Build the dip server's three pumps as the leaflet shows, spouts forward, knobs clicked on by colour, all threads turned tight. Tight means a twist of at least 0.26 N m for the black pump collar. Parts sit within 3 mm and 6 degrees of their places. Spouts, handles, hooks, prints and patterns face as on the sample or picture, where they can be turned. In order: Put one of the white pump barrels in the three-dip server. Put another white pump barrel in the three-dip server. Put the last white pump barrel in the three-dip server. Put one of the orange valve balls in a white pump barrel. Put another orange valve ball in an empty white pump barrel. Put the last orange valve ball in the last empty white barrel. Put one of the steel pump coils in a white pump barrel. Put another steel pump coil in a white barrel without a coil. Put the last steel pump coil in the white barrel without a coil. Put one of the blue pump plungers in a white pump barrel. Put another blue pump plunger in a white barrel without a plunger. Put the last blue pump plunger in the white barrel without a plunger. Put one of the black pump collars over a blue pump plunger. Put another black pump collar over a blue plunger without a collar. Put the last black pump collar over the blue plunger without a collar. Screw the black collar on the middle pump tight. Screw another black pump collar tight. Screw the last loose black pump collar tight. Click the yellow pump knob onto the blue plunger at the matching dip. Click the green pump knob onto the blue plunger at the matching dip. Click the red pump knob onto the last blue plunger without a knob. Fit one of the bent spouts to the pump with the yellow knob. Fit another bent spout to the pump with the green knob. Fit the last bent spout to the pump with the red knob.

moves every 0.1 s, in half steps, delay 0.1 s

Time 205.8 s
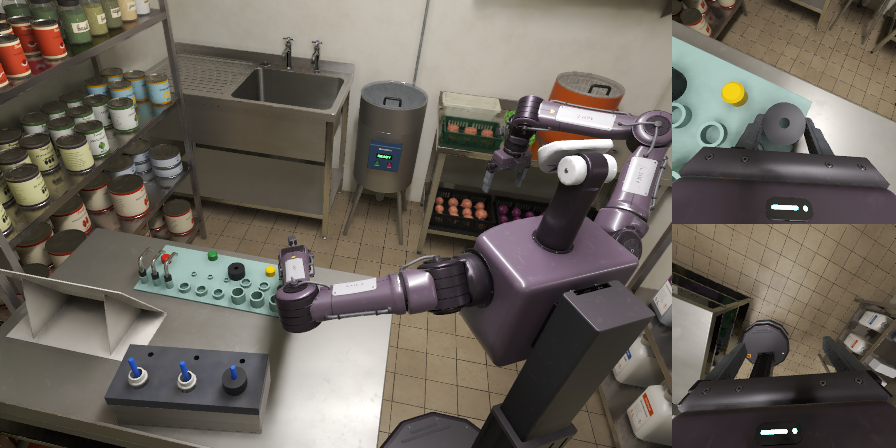C539 R644693540500600500595500531110e700617490 L481773511490582556598500518055e493684403

L488460483500496500500
L474454464500490500500
L460452444500484500500
L449454428500480500500
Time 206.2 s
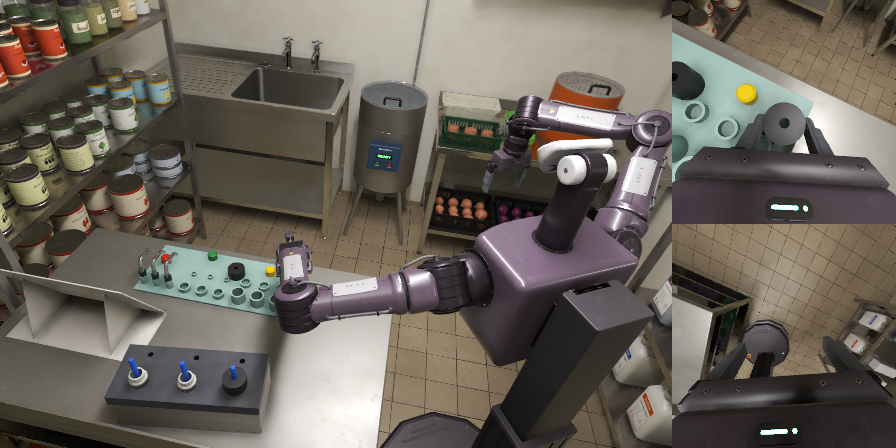C539 R644693540500600500595500531110e700617489 L478765507488582556598500521055e492679398

L443456422502476499500
L442458420500476500500
L442458420500478500500
L442458420501476502500
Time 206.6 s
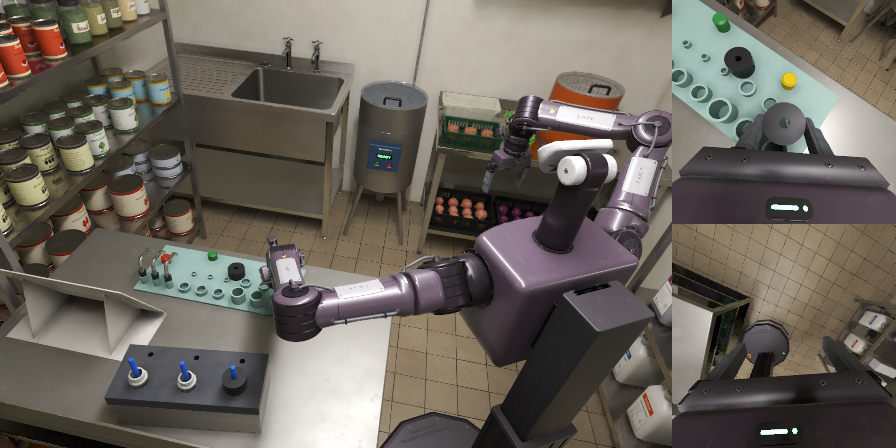C539 R644693539500600500595500531110e700617490 L466756491479582553593500538055e493668386

L442458420500476500500
L442458420500478500500e520464458
L442458418500478500500
L444458419500476500500
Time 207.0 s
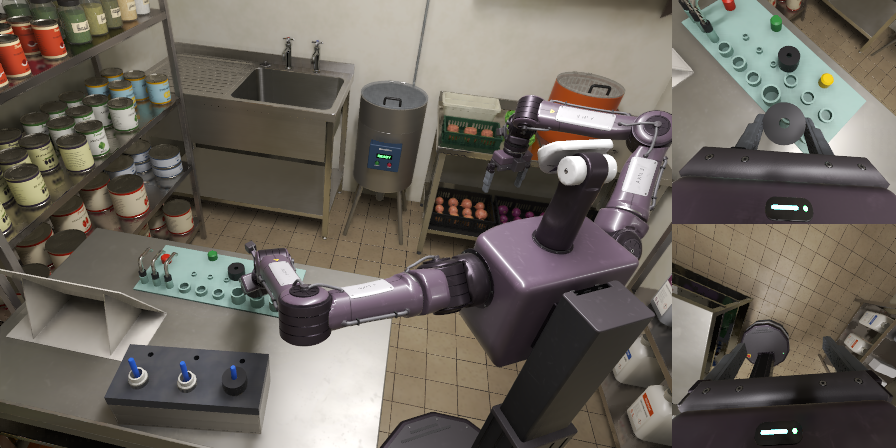C539 R644693540500600500595500531110e700617490 L453747473469582549585500553055e498657375

L442458418498476501500
L442458420498476501500
L442458418500476500500
L442458418501476502500
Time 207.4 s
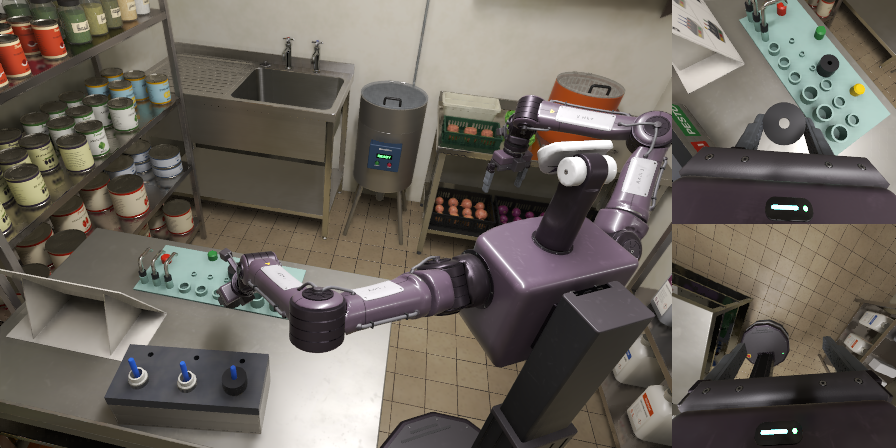C539 R644693540500600500595500531110e700617490 L440738455461582542573500568055e503650367

L443456418501476502500
L443456418500476500500
L444458419500478500500
L442458420500478500500
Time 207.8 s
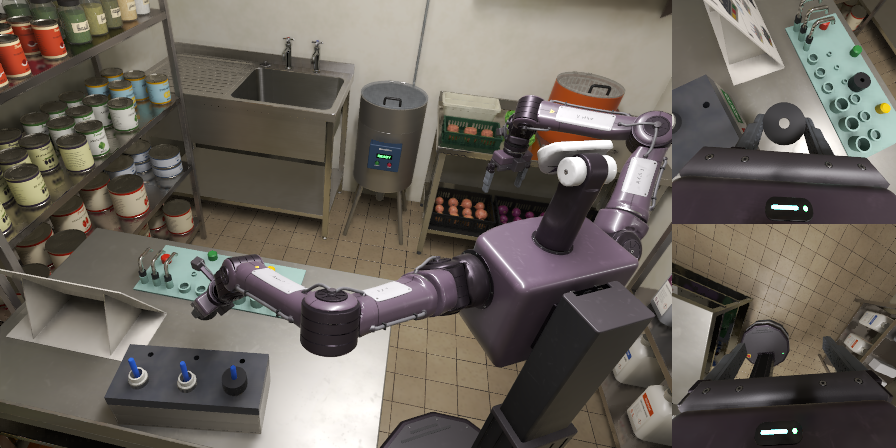C539 R644693540500600500595500531110e700617490 L427729437454582534560500580055e508645362

L443458418500476500500
L443458418499476503500
L444458419499476503500
L444458419500476500500
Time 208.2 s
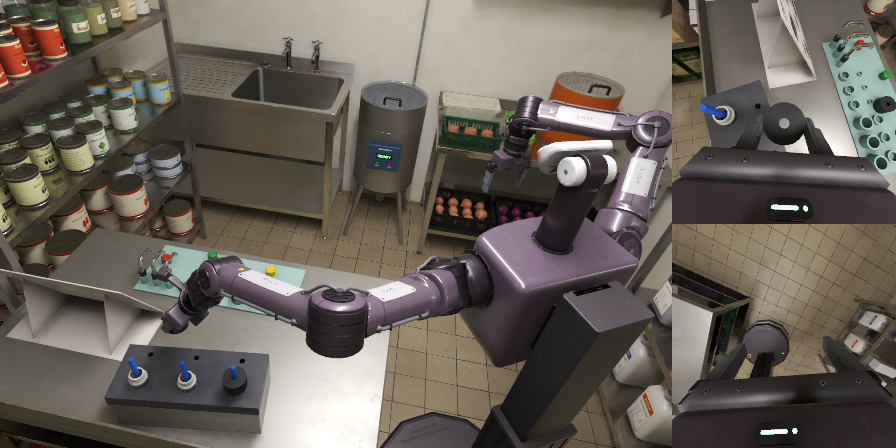C539 R644693540500600500595500531110e700617490 L412719417448582524543500590055e510642361

L447464421500478500500
L450474426500478500500
L460494437500482500500
L472510454499488503500
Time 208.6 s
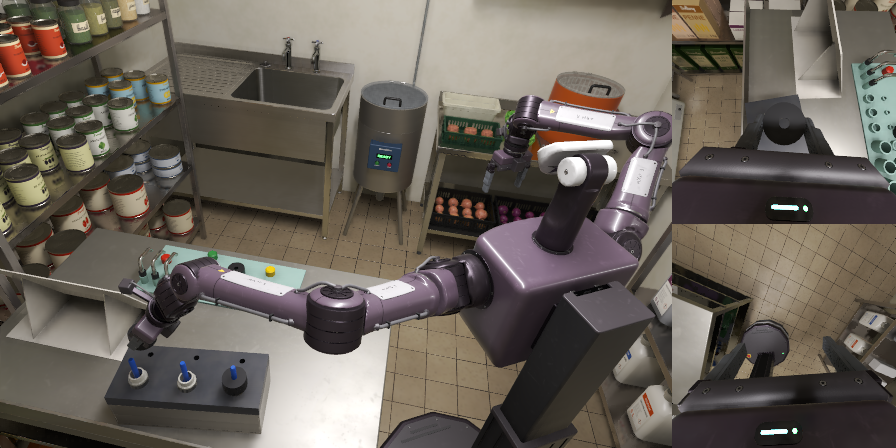C539 R644693540500600500595500531110e700617490 L402713402445582516528500596055e509642362

L486518475499492503500
L496516489
L501508497
L504502499
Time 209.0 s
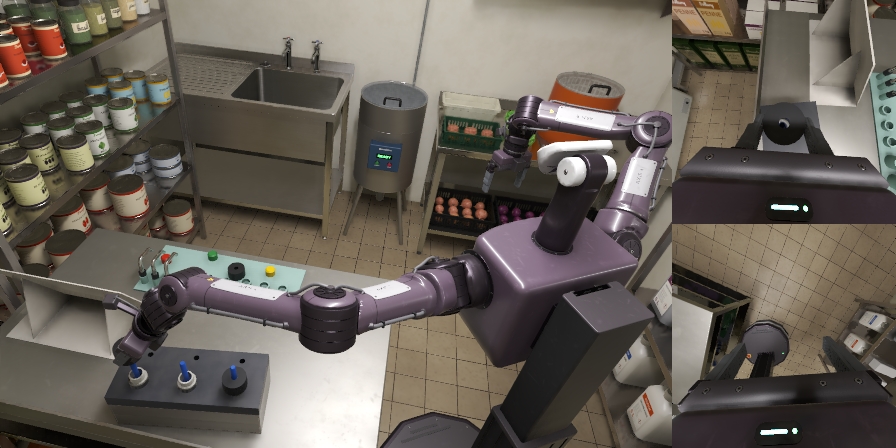C539 R644693540500600500595500531110e700617490 L397717395444582512522501598055e507644364

hold
hold
hold
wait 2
L502516499
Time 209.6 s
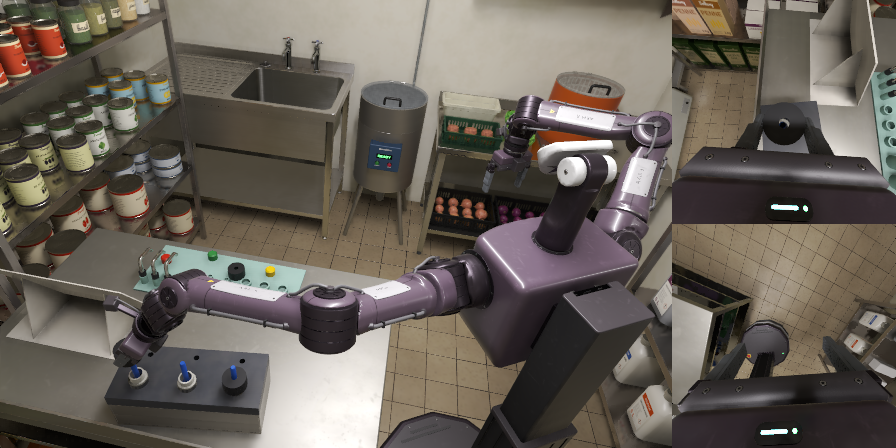C539 R644693540500600500595500531110e700617490 L397717395444582512522501598055e507645364

L502534499501500497500
L502540499
L501536497
L501530497
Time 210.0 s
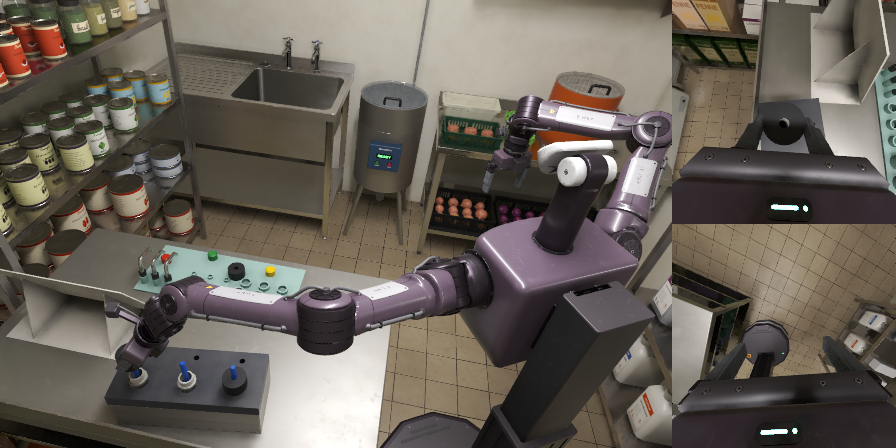C539 R644693540500600500595500531110e700617490 L397724395445582513522500598055e506647364

L504522499
L504526499
L504534499
L501536497
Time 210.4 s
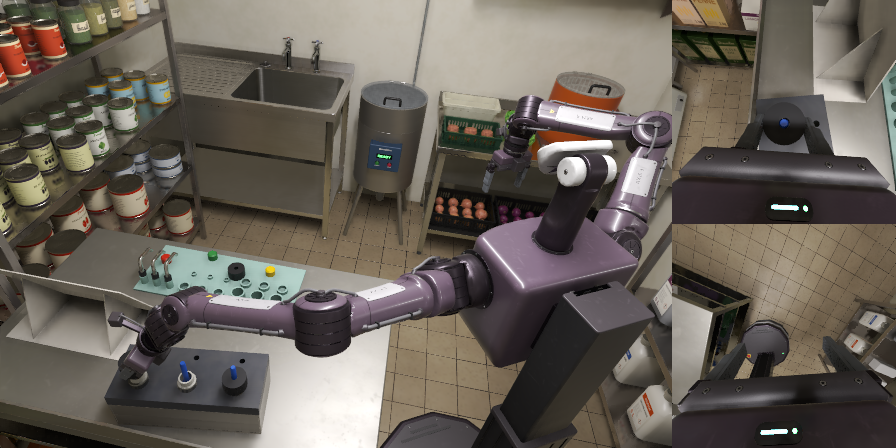C539 R644693540500600500595500531110e700617490 L397731395445582513522500598055e504649365

L501530497
L503524497
L504520499
L504510499
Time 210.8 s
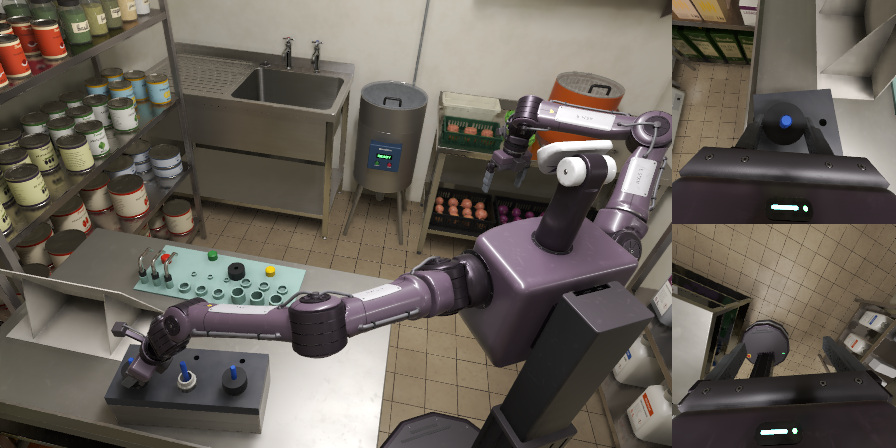C539 R644693540500600500595500531110e700617490 L397738395445582513522500598055e503652366

hold
hold
hold
L502506499500500500514
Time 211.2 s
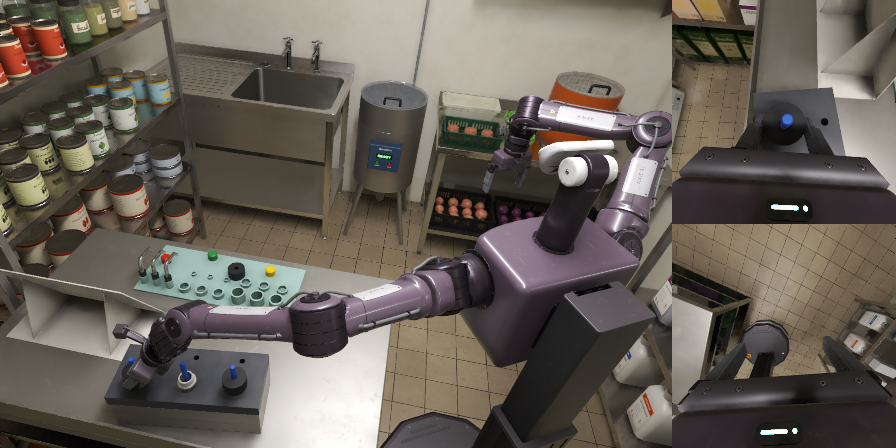C539 R644693540500600500595500531110e700617490 L397739395445582513522500598055e503652367

hold
hold
hold
L504494499
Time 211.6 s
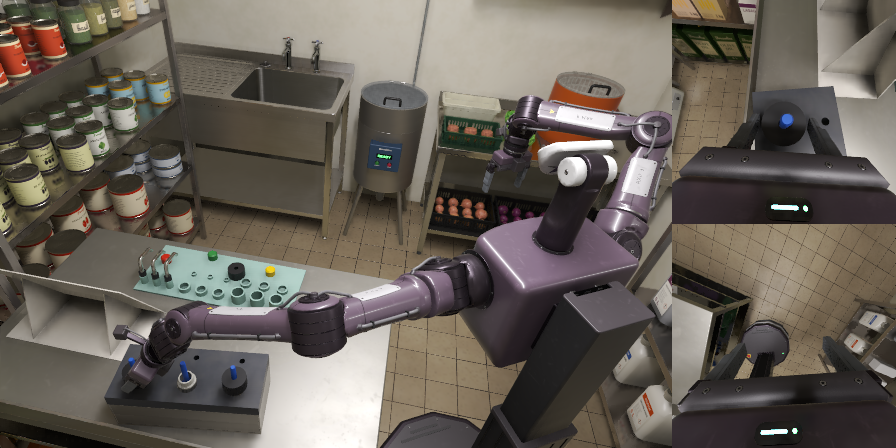C539 R644693540500600500595500531110e700617490 L396740395445583513522500598069e503653367

L506480498
L504462499
L505438503
L506418511
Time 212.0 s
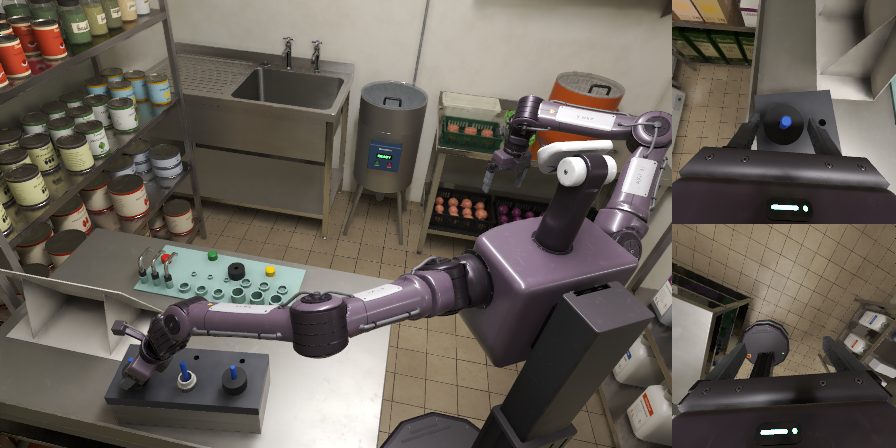C539 R644693540500600500595500531110e700617490 L397735395445582512522500598069e503651366

L512416530500502500500
L521428556500502500506
L528454579500502500500
L531482593500504500500
